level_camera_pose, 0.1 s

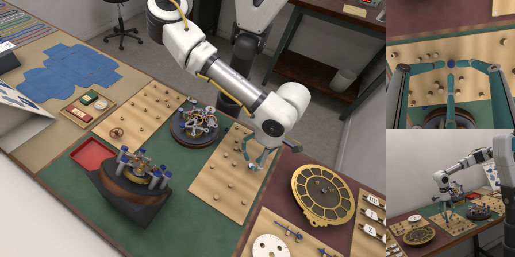R 257 636 356, 1 100 0, -94 0 -34, 26, tips 0 -19 199, 17 9 200, -17 10 199. Camera 1547, 6 79 61, 100 -8 0
R564659339501600500406500466026t500500500i500500500m500500500

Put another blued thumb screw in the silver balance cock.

R565662338501600500409501459026
